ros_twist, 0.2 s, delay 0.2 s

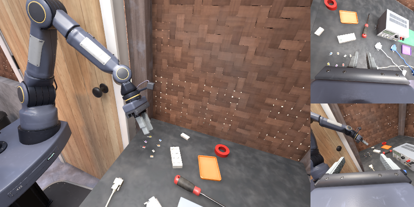R 401 -185 297, 33 93 -13, 90 -35 -24, 110. L 564 188 180, 51 -29 -81, -11 -96 28, 26. Camera 710 -239 595, -22 80 -55, 96 26 0

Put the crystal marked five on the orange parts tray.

right_twist: {linear: {x: 0.000, y: -0.001, z: 0.000}, angular: {x: 0.00, y: 0.00, z: 0.00}}
right_gripper: {position: 0.110}
left_twist: {linear: {x: 0.127, y: 0.105, z: -0.139}, angular: {x: 0.37, y: 0.35, z: 0.54}}
left_gripper: {position: 0.026}
